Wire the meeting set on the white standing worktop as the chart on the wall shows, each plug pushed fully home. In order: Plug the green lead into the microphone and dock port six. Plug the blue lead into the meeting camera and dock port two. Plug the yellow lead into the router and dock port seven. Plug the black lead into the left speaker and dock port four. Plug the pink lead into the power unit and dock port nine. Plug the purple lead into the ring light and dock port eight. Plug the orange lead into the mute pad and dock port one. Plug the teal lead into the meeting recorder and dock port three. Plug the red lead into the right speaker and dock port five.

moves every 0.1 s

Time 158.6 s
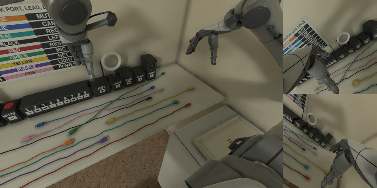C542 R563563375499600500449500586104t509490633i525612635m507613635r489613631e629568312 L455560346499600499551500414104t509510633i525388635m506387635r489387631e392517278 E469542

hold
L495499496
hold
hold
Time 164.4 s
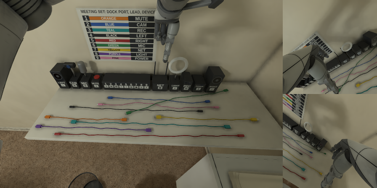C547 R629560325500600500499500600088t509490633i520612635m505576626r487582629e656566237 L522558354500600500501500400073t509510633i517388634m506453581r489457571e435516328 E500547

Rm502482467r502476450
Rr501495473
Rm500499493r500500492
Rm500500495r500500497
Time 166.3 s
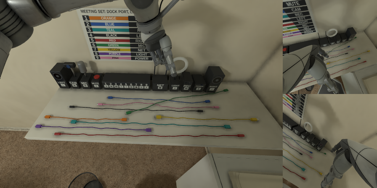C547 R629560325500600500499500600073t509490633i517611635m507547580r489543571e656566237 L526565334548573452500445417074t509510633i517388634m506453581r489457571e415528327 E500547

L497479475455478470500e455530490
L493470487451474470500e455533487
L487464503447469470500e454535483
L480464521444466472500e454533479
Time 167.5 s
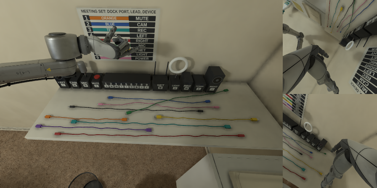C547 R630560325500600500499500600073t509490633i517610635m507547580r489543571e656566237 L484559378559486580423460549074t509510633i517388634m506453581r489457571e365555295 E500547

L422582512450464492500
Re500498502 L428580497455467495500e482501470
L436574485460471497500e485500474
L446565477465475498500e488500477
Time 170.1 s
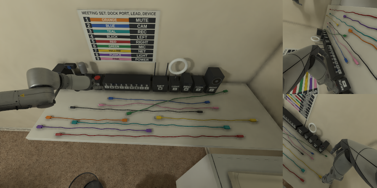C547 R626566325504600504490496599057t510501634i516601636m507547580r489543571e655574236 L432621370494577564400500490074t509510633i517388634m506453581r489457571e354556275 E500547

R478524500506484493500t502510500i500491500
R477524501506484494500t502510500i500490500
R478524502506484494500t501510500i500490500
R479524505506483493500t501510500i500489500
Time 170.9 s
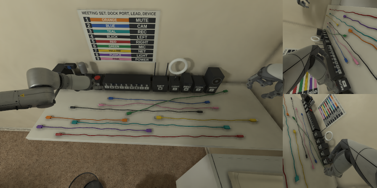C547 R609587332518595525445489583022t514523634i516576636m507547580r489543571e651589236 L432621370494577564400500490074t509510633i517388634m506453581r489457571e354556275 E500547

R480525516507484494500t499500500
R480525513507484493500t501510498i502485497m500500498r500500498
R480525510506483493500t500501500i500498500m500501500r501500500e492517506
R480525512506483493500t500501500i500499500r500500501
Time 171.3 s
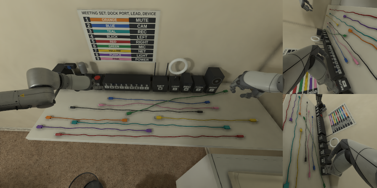C547 R600599339520590539424489564008t516532633i517565634m507547579r489543570e649595238 L432621370494577564400500490074t509510633i517388634m506453581r489457571e354556275 E500547

R480525516506484493500t500498501i499506501
R480524522507484493500i499502500
R480525526506484494500t500501500
R481525528506484494500
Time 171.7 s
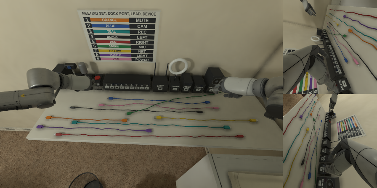C547 R591609349518584551410493544013t515530634i516570635m507548580r489543572e646601244 L432621370494577564400500490074t509510633i517388634m506453581r489457571e354557275 E500547

R482524528506484494500 L500499499
R484521524506486494500e491510522
R488516520505489495500e491509519
R491511514504492497500
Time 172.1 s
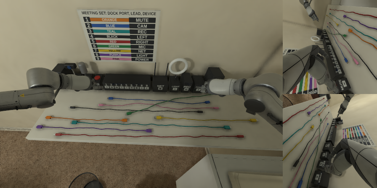C547 R584618360514579560403498525012t515530634i516570635m507548580r489543572e642604253 L432621370494577564400500490074t509510633i517388634m506453581r489457571e354556274 E500547

R493508510502494498500
R496505506501496499500
R497503504501497499500
R498501502
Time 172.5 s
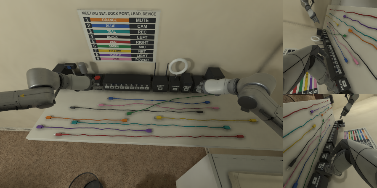C547 R582621363512577563402500519012t515530634i516570635m507548580r489543572e641605256 L432621370494577564400500490074t509510633i517388634m506453581r489457571e354557274 E500547

hold
hold
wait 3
R501499498
hold
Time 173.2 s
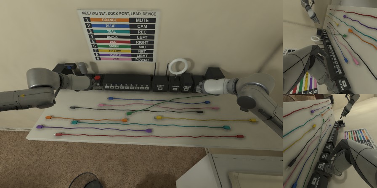C547 R582621364511577563402500518012t515530634i516570635m507548580r489543572e641605256 L432621370494577564400500490074t509510633i517388634m506453581r489457571e354557274 E500547

hold
hold
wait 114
Le502491506
Re500500502 L500499499e504481509
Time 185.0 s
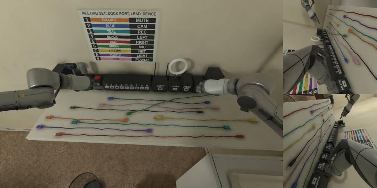C547 R582621364511577563402500518012t515530634i516570635m507548580r489543572e641605256 L432622370494577564400500490074t509510633i517388634m506453581r489457571e354555275 E500547

Le504478509
L501499498500500500500e505482509
Le505481509
Le505485508
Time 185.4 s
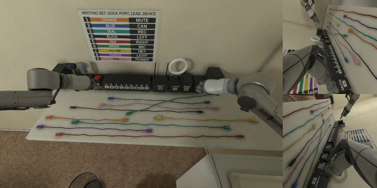C547 R582621364511577563402500518012t515530634i516570635m507548580r489543572e641604256 L432621370493576564401500490074t509510633i517388634m506453581r489457571e355547278 E500547

L499500499e505487508
Le505489508
hold
Le504494506
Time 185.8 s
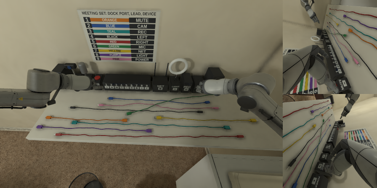C547 R582621363511577563402500518012t515530634i516570635m507548580r489543572e641604256 L432621370493577564401500490074t509510633i517388634m506453581r489457571e357543280 E500547

hold
Rt500499500i500501500 Lt500498501i499502501e505494508
R503499499500501500500i500502500 L503500498500497500500t501494501i500508501
R508501501499504501500 L507503496499493501500t502491501i500512501e506495510
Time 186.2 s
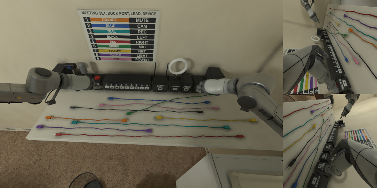C547 R582621364512577563402500518013t515530634i516571635m507548580r489543572e641604256 L433621370492576564401500488070t509509633i516391635m506453581r489457571e358540282 E500547

R514503503498507502500 L515503496499488500500t502490500i500512500e509498515
R519503504497509503500 L519503495500485500500t501493500i500510500e513499521
R522503505496511504500 L522503495501482500500i500510500e514499525
R524505506496513504500 L522505494500481500500t501498498i500511500
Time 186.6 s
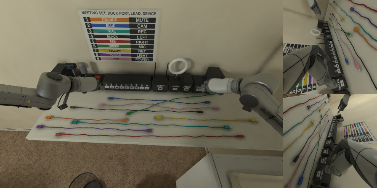C547 R589623365516580558405497530014t515530634i516572635m507548580r489543572e641605255 L439623368480577561405500468052t511498634i517406635m506453581r489457571e362539289 E500547

R525505507496514504500 L522506494500480500500t501494500i500511500
R525505507495514504500 L522505494500480501500t502491500i500511500
R525505506495514504500 L521505493501480501500t502490500i500511500
R525505506496513504500 L521505494501480501500t502489500i500511500e532511536
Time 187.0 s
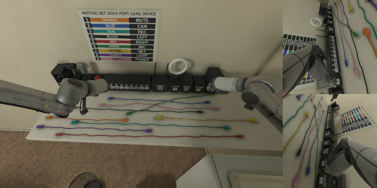C547 R599625368521585549412495546014t515530634i516572635m507548580r489543572e640606255 L446625366466577554416500446039t512491634i517418635m507453580r489457571e371543301 E500547

R526505506496513504500 L522505494500480501500t502490500i500511500
R526504507496514504500e495505506 L522504494500481501500t502491500i500505500
R525504507496514504500e495505508 L522505494500480501500t501492500i499504500
R525504507495513503500e495504509 L522505495500480500500t501491500
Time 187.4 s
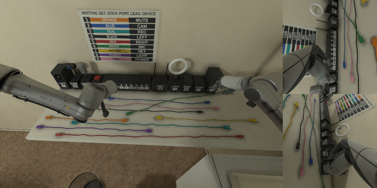C547 R611628371524589538424492565014t515530634i516572635m507548580r489543572e639608256 L455628364451577541437500423021t514478634i517429636m507453580r489457571e385548315 E500547

R525504507495513503500e496502509 L521505495500480501500t502490501i500502500
R525505506496514504500 L521505495500480501500t500496499i501507498m500500499e545513526
R525505506496514504500 L521505495500480501500t501487496i503516495m500500497r500500497e546511524
R525504506496514504500 L521504495501480500500t500499500i500499500m500499500r501500500e543512519
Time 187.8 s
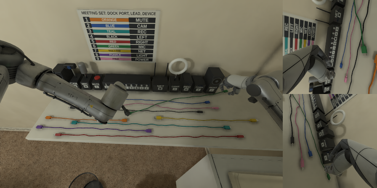C547 R622630374524593527439493579014t515530634i516572635m507548580r489543572e638608258 L463629362441577525461500408007t516468633i518437634m507453579r489457571e402552325 E500547

R525504507495513503500 L520505495500480501500t500498500i500499500m500500501r500500501
R525503507495513503500 L520505495500481501500t500492499i500504499m500500498r500500499e540514513
R525507509495514504500 L520507494500481500500t500501501i499495501m500500501r500500501e546503513
R526507512496514504500 L520505495500480500500m500500501e549491512
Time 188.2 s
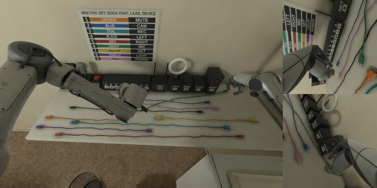C547 R633633377523596515455496589014t515530634i516572635m507548580r489543572e636607263 L472632359436577508488500401000t517462633i518440633m507453578r489457570e419557331 E500547

R525511517497512503500 L520504496500480500500e547489509
R524516522497510502500 L520505496500481500500e548489507
R518517525498508501500 L518508496500481500500e545491504
R510516524 L517513496500481500500e544499502
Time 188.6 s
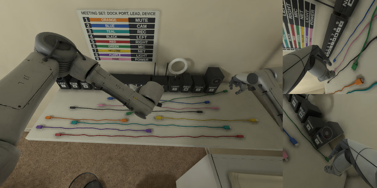C547 R642640385520598507469500595014t515529634i516572635m507548580r489543572e632607273 L479636357436576490516500401009t516468634i517431635m507453580r490457572e437552334 E500547

R505511520500502500500 L515518497500484500500e541502500
R502510515 L510526496500489500500
R501506511 L505525497500494499500e531500498
R500504508 L501519498e528490498
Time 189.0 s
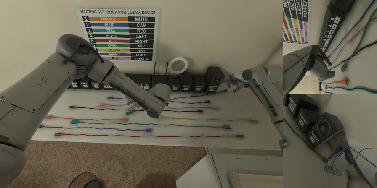C547 R644645393519598506471500596014t515529634i516572635m507548580r489543572e628606280 L484645356439576478533500406010t516468634i517431635m507453580r490457572e451553333 E500547

R500503505 L500512499e520492498
R500503504 L499510498
L498505499
L498503499500500500500
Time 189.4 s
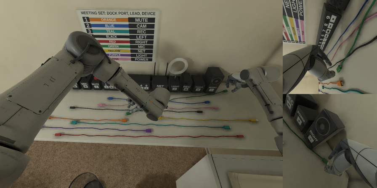C547 R645647395519598506471500596014t515529634i516572635m507548580r489543572e627605283 L484650356439576479533500406010t516468634i517431635m507453580r490457572e455552333 E500547

L499499499
hold
hold
hold
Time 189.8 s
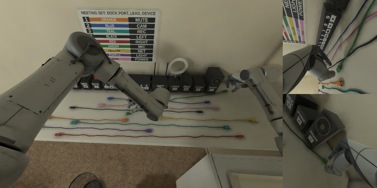C547 R645647395520598506471500596014t515529634i516572635m507548580r489543572e627605283 L485650356439576479533500406010t516468634i517431635m507453580r490457572e456552333 E500547

hold
hold
R498498499
R497498499
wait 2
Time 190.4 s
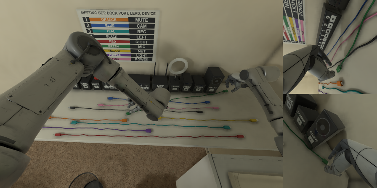C547 R644647395520598506471500596014t515529634i516572635m507548580r489543572e627606283 L485650356439576479533500406010t516468634i517431635m507453580r490457572e456552333 E500547

R499499500
R499504506t500502500i500499500
R498509513500500499500t501507499i501495499m500499498r500500498
R498513515t500501500i500499500m500499500r500500499
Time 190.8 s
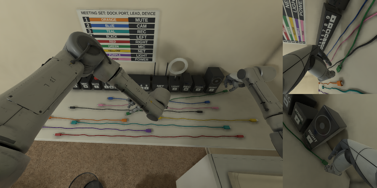C547 R644650399520598506471500596009t516533634i517569635m507547579r489544571e625605286 L485650356439576479533500406010t516468634i517431635m507453580r490457572e456552333 E500547

R499513511
R499513505m500500501r500500501
R499512501
R499509499t500499500
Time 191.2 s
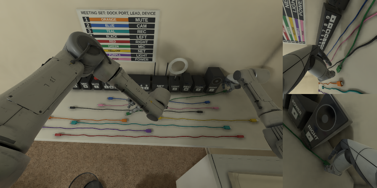C547 R645656402520598506471500596011t515531634i517570635m507547580r489543571e621605290 L485650356439576479533500406010t516468634i517431635m507453580r490457572e456552333 E500547

R499506499
R499503499
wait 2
Ri499501500
Rt500501500i499500500
Rt501504500i500497500
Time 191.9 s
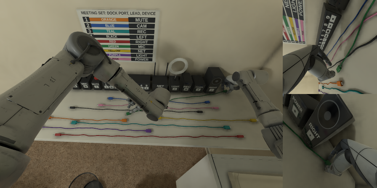C547 R645657402520598506471500596012t515530634i516570635m507547580r489544571e621606291 L485650356439576479533500406010t516468634i517431635m507453580r490457572e456552333 E500547

hold
Rt501504500i501496500
Rt500504500i500496500
Ri500496500
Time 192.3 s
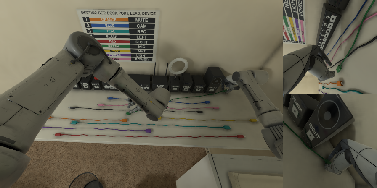C547 R645657402520598506471500596005t516535634i517567635m507547580r489544571e621606291 L485650356439576479533500406010t516468634i517431635m507453580r490457572e456552333 E500547

Rt500503500i500495500
Rt500501499i500498499
Rt500506498i501493498m500500498r500500498
Rt501511497i502489496m500500496r500500497
Rt501512496i502488496r500500497
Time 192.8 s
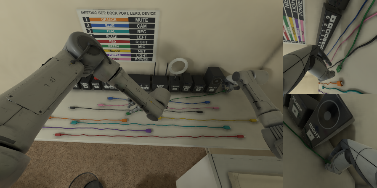C547 R645657402520598506471500596003t516537634i517565635m507547578r489544570e621606291 L485650356439576479533500406010t516468634i517431635m507453580r490457572e456552333 E500547

Rt501512496m500500497r500500497
Rt501512496m500500497r500500497
R498498498t501512496m500500497r500500497
R499497497t501512497m500500497r500501497
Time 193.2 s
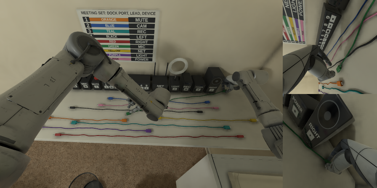C547 R645657402520598506471500596002t516537634i517564635m507547574r489544566e621606290 L485650356439576479533500406010t516468634i517431635m507453580r490457572e456552333 E500547

R499496493500502500500t501512497m500500497r500501497
R499496488500505500500t501512496m500500497r500501497
R500497481500507500500t501512496m500500497r500501497
R501497475500509500500t501512496m500500497
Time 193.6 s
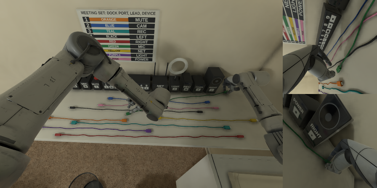C547 R645656397521598505477500597002t516537634i517564635m507547571r489545562e623609285 L485650356439576479533500406010t516468634i517431635m507453580r490457572e456552333 E500547

R501497469500512500500t501511496m500501497r500501498
R501498465500514500500t501511496r500501499
R501500466500513500500t501512496
R501500472500511500500t501512497
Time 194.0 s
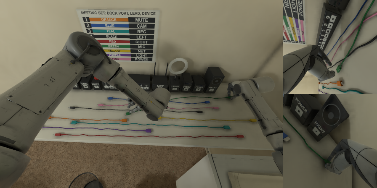C547 R646656384521598502494499600003t516537634i517564635m507548568r489546560e625616272 L485650356439576479533500406010t516468634i517431635m507453580r490457572e456552333 E500547

R500501484t501512497
R498502494499502500500t501512496
Rt501512496
Rt501512496
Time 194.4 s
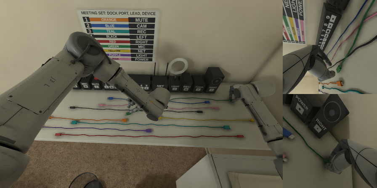C547 R646657381521598500500500600003t516537634i517564635m507548568r489546560e625618269 L485650356439576479533500406010t516468634i517431635m507453580r490457572e456552333 E500547

Rt501511496
Rt501511496 L499499498
Rt500509497i501491497
Rt500503499i500497499
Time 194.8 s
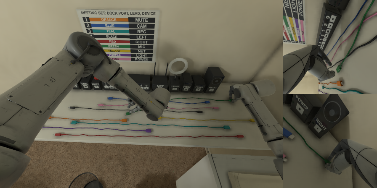C547 R646657381521598500500500600003t516537634i517564635m507548568r489546560e625617269 L485650356439576479533500406010t516468634i517431635m507453580r490457572e456552333 E500547

Rt500500501i500501500
Rt500499500
Ri500501500
Rt500499500i500501500
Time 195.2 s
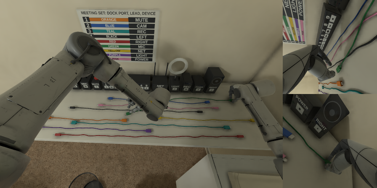C547 R646657381521598500500500600005t516536634i517566635m507548568r489546560e625617269 L485650356439576479533500406010t516468634i517431635m507453580r490457572e456553333 E500547

Rt500498500i500502500
hold
Rt500498500m500500502r500499503
Rm500497505r500499506
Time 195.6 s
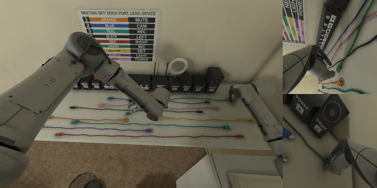C547 R646657381521598500500500600008t516534634i517568635m507548568r489546561e625617269 L485650356439576479533500406010t516468634i517431635m507453580r490457572e456553333 E500547

Rt500499500i500501500m500499507r500499506
R499497499t500499500m500500504r500499506
R499494499500500499500m500500503r500499505
R498489499500500493500m500500502r500499504
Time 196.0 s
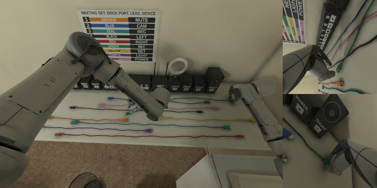C547 R646656381522598500500500600009t516533634i517569635m507547574r489544569e625617269 L485650356439576479533500406010t516468634i517431635m507453580r490457572e456553333 E500547

R496486498500500487500i499500500
R495487498500500484500m499500502
R494490499500500483500m499500502
R495494499500500482500m500500502
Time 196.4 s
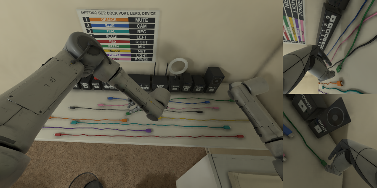C547 R646651380541591500500500600009t516532634i516570635m507546577r489544571e625618269 L485650356439576479533500406010t516468634i517431635m507453580r490457572e456553333 E500547

R495496499500500482500m500500502
R496498499500500483500m500500503
R496498499500500484500
R497498498500500490500m500501502
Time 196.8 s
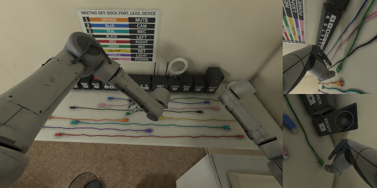C547 R645650380562579500500500600009t516532634i516570635m507546580r489544571e622620269 L485650356439576479533500406010t516468634i517431635m507453580r490457572e456553333 E500547

R497498498500500496500
hold
R499499499
hold
hold
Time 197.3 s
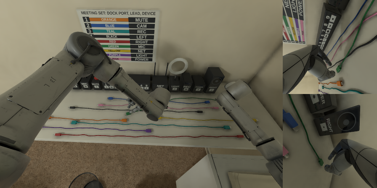C547 R645650380564577500500500600010t516532634i516570635m507547580r489544571e622621269 L485650356439576479533500406010t516468634i517431635m507453580r490457572e456553333 E500547

R499505500500501500500 L499505499
R499511500500502500500 L499512498
R498514500500502500500 L499516498500501499500
R499514499 L499515499
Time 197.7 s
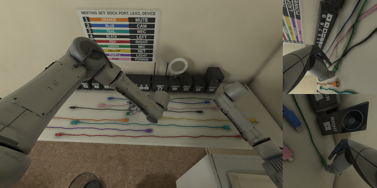C547 R645655381564577498502500600010t516532634i516570635m507547580r489544571e620622270 L485655356439577479533500405010t516468634i517431635m507453580r490457572e456556333 E500547

R499512499 L499512499
R499509498 L499509499
L499505499
hold
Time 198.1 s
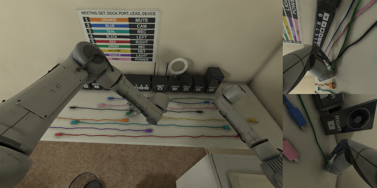C547 R645658381564577499502500600010t516532634i516570636m507547580r489544571e619623269 L485658356439577479533500405010t516468634i516431635m507453580r490457572e457559333 E500547

Ri500499500 L499502499500500500500
Lt500501500
Ri500497500 Lt501498500
Rt501504500i501494500 Lt501495500i500503501
Ri501494500
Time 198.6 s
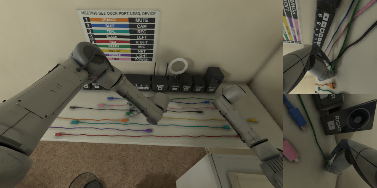C547 R645658381564576499502499600009t516533634i516569636m507547581r489544571e619623270 L485658357439576479533500405009t516468635i516432635m507453580r490457572e457559333 E500547

Ri501492499 Lt501494500i501504500
Rt500503500i501491499 L498502498t501494500i501507500
Rt500503500i501491499 Lt501494500
Rt500503499i501492498 Lt501493499i501508499
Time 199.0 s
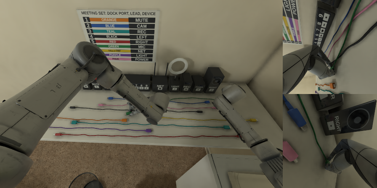C547 R645657381564576499502499600004t516536634i516566637m507547581r489544571e619623270 L485658357439576479533500405005t516465636i517435637m507453580r490457572e457559333 E500547

Rt501515495i503481493m500500497r500500498 Lt501491497i502509497r500500499
Rt503526489i506471486r500500497 Lt503479493i504521492m500500497r500500497
Rt503529487i506469484m500500496r500500497 Lt504469487i506530486
Rt503530487i506469485m500500497r500500497 Lt504468486i507533484m500500496r500500497
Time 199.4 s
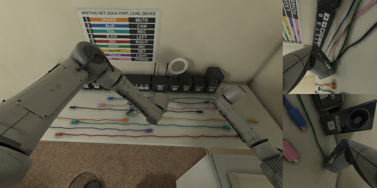C547 R645657381564576499502499600001t517538633i517564636m507547577r489544568e619623270 L485658357439576479533501405001t516462635i517436636m507453578r490457569e457559333 E500547

Rt503529488m500500497r500500497 Lt504468486m500500497r500500497
Rt503529488m500500497r500500497 Lt504468486m500500497r500500497
R500498498t503529488m500500497r500501497 L499500498t504468486m500500497r500500497
R499494498t503529487m500500497r500501497 L499495498t504468486m500500497r500500497
